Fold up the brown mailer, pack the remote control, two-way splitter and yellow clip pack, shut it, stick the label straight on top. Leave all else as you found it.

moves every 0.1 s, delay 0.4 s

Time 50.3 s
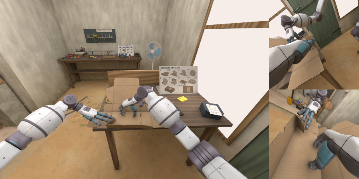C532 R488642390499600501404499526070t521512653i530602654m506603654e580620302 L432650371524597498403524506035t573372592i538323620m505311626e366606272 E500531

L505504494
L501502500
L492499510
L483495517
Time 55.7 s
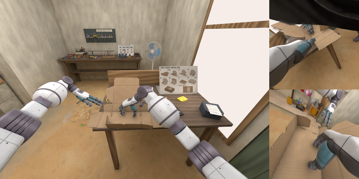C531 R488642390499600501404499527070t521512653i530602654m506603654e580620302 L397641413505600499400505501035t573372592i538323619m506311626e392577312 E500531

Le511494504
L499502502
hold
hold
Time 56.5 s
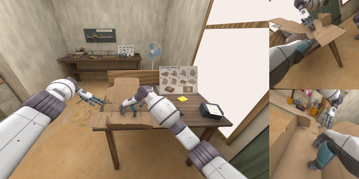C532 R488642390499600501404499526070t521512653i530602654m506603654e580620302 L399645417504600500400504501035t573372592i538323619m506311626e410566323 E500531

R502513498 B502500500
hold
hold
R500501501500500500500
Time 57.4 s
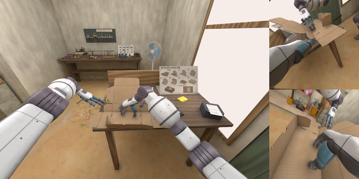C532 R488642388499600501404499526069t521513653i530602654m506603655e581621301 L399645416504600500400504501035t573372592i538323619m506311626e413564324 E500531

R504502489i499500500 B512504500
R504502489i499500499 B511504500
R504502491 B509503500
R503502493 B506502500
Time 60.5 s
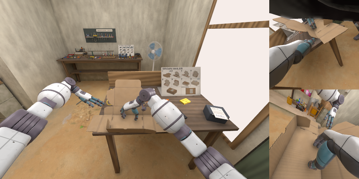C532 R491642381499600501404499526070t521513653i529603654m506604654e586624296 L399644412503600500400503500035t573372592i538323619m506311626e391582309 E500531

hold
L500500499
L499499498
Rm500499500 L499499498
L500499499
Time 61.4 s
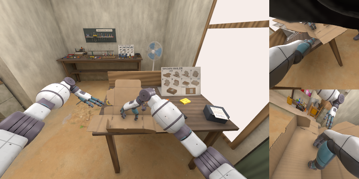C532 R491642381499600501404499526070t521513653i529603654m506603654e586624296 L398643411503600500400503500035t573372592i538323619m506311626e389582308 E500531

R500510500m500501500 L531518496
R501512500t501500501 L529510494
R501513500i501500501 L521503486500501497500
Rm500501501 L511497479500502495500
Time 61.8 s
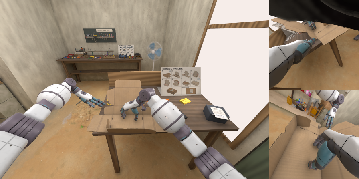C532 R491642381499600501404499526070t521512652i529603654m506603654e586624296 L404647410503600500400503500035t573372592i538323619m506311626e390586307 E500531

Rt501500501 L504495474500502493500
L502493472500502492500
Ri500501500 L506496472499501492500
L512499474499500493500e482514475
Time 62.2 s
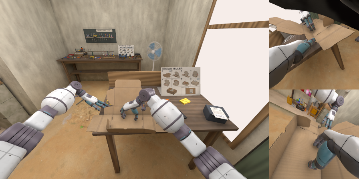C532 R491642381499600501404499526070t521513653i530603655m506603654e585624297 L413648405506600500400506502035t573372592i538323619m506311626e385594300 E500531

L516502476499497493500
L517504477499494493500
L520504479500492495500
L524502483500492498500m502499498
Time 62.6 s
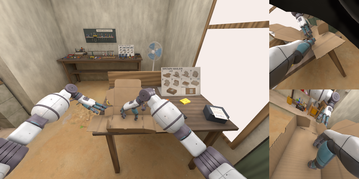C532 R491642381499600501404499527070t521513653i530603655m506603654e585624297 L417646392516599500401516503035t573372592i537323620m506311626e376601288 E500531

Rm499501500 L525502491500494499500
Ri501502500 L523505498500496499500m502498497
L520508504m501499499
Rt502500500 L516509508499499500500
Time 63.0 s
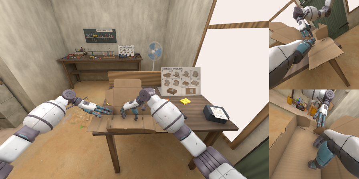C531 R491642381499600501404499527070t521512653i530602655m506603654e586624297 L426647383522598503403522491035t573372592i538323619m506312627e370608276 E500531

L512510511
L510511512m499500500
Rm500501501 L506508508
L500502503
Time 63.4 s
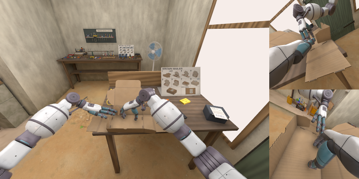C532 R491642381500600501404499527070t521513653i530603654m505604654e585624297 L435649383522597503403523487035t573372592i538323619m508310625e373611275 E500531

Rm500500501 L491495495m499500501
L482490490e483492488
Rt501499500 L475490493500501500500m498501501
Ri500501500 L473492500500504500500m499499499
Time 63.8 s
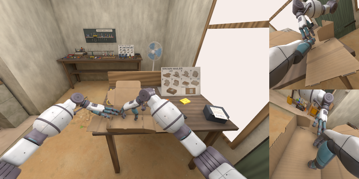C532 R491642381499600501404499526070t522513653i530603654m506604654e585624297 L437651386522597503403523487035t573372592i538323619m507310625e375612278 E500531

L475496511499506502500m500501500
Rm501501501 L478496518499506504500
L482486516499505504500m500501501
Rt501500501 L486476510
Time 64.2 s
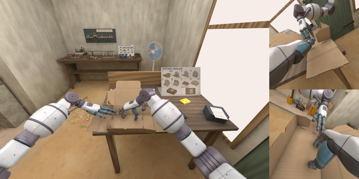C531 R491642382499600501404499526070t521512653i530603655m505603654e586624297 L428647383522597503403523490036t573372592i538323619m506310625e370609275 E500531

L497477506500501497500
L508486504500501492500
Ri499501500 L518498505500502488500
Rt501500500 L524507505499502486500
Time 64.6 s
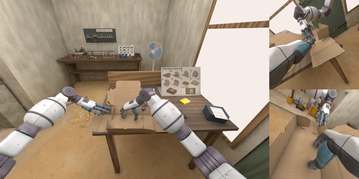C532 R491642381499600501404499526070t522512653i530603654m506603654e585624297 L419641388519598501402519497035t573372592i538323619m506310626e372602282 E500531

L525512504499501486500
Ri500500501 L524513504500501486500e515515502
L518517503500501489500
Ri500499500 L512521502500501493500
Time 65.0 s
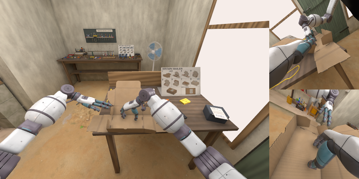C532 R491642381500600501404499527071t522513653i530604655m506603655e585624297 L428638390537593500407537499035t573372592i538323619m506310626e376606284 E500531

L505521499
L500518494500500501500
L497512489
Ri500499500m500502500 L498510486500500502500m501502502
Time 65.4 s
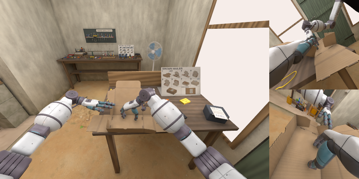C532 R491642381499600501404499527071t522513653i530604655m506603655e585624297 L435643390549587500413549501035t573372592i538323619m506310626e382611285 E500531

L499509485i499502502
Ri500498500 L500509485i498502502m501505506
L499511485499500503500i498502502
Ri501498500 L499513486
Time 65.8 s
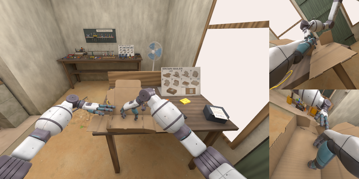C531 R491642382499600501404499527071t521513653i529604655m506603655e585624297 L435648386550587501413550501038t573372592i539321618m506306621e381614281 E500531

L499514487m499506507
L500514488i500499499m498506508
Ri501497500 L500510494i501499499
Lm498507509
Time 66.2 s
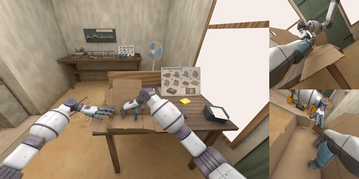C531 R491642381499600501404499527071t521513653i529604655m506604654e585624297 L435650379549587501413549502037t573372592i537324620m508307621e377617274 E500531

L500506501m498509511
Lm497509511
R501510501t502502500i500497500m499499500 Lm497510511
R502496500t501505500i500494500m499495500 Lm497510511
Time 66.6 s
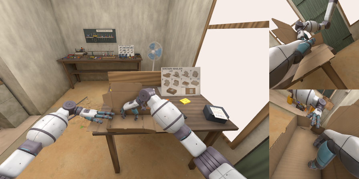C531 R491642381499600502403499526070t520513653i530604654m507604654e585624297 L435652375549587501413549502037t573372592i537323620m508306621e376619271 E500531

R504479497t501508500i500491500m499491500 Lm497510511
R513465489499502500500t500510500i500490500m500489500 Lm497510511
R523464479499503500500t500504500i500495500m500495500
R529468474499504500500t500503500i500496500m500496500 Lm497511511
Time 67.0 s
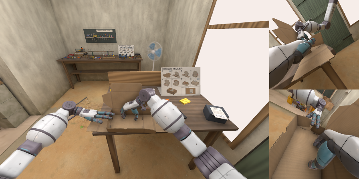C532 R491640380499600501403499526063t521516653i530599655m506601655e586624296 L435652375550587501413550502036t573372592i538323620m507309624e376619270 E500531

R531473474498504501500t500502500 L500506501m497510511
R531480480495507505500t500503500i500497500
R528487489493510508500t501513498i500491499m500495499
R524495497492511510500t500501500i500501500m500499500
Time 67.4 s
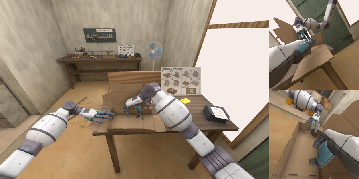C532 R500626373499600501405499530050t521522653i530592655m506593654e595621295 L435652375550587501413550502035t573372592i538323619m506311626e376619270 E500531

R520500503491512511500i500503500m500501500
R517503505491512511500
R517502504492512511500
R517502504493512511500
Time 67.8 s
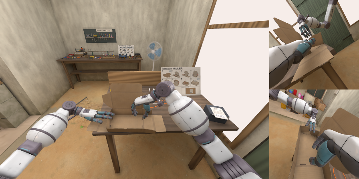C532 R511619366489599494410492542036t522531652i530586654m506589654e604624287 L435652375550587501413550502035t573372592i538323619m506310626e376619270 E500531

R517503504492511511500 Lm497510510
R517503504492511511500
R517503504492512512500
R517503504492512512500
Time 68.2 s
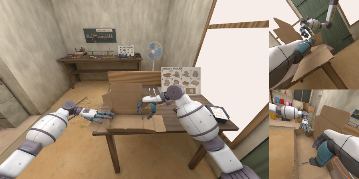C532 R518619367470594486421484559045t521525653i530591654m506591654e608629279 L435652375550587501413550503035t573372592i538323620m507310626e376619270 E500531

R517503503493512511500
R517503503493512511500
R516503503492512511500 Lm496508509
R516504503492512511500
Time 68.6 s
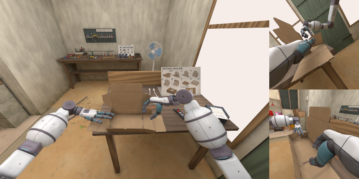C532 R526620369449584482438479576045t521525653i530591654m506591654e609634270 L435652375550587501413550502035t573372592i538323620m506311626e376619270 E500531

R516504503492511511500 Lm497508509
R516503503492511511500e493513480
R516503503493512511500e492513480 Lm497509510
R516503503493512511500
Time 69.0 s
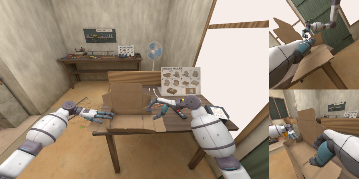C532 R532620369434573483454479587045t521525653i530591654m506591654e610639261 L435652375550587501413550502035t573372592i538323619m506310625e376619270 E500531

R516504502492512511500 Lm497510510
R516503502492512511500
R515504503492511511500
R514504506493511511500
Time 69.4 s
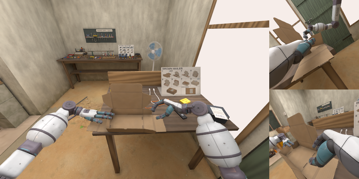C532 R540620371419557489476484596045t521525653i530591654m506591654e607644253 L435652375550587501413550503036t573372592i538323619m506309625e376619270 E500531

R511505511493511510500 Lm497509509
R503508523495508507500
R494511536498504504500 Lm497509510
R489512541 Lm497507508
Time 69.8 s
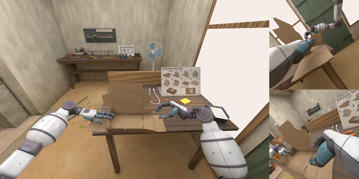C532 R545620372410544497493492599045t521525653i530591654m506591654e604648245 L435652375550587501413550502035t573372592i538323619m506311626e376619270 E500531

R489511538 Lm497509509
R493507523 Lm497509510
hold
hold
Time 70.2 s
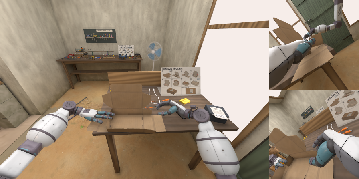C532 R544624385407537502500497600045t521525653i530591654m506591654e598648252 L435652375550587501413550502035t573372592i538323620m506310625e376619270 E500531

hold
hold
hold
R499500502
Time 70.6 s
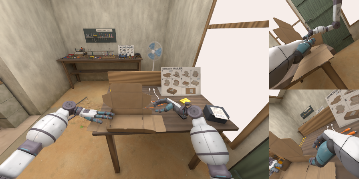C532 R542625391407537502500496600045t521525653i530591654m506591654e596647257 L435652375550587501413550503035t573372592i538323620m506310625e376619270 E500531

hold
Lm497510511
R500501502
hold
hold
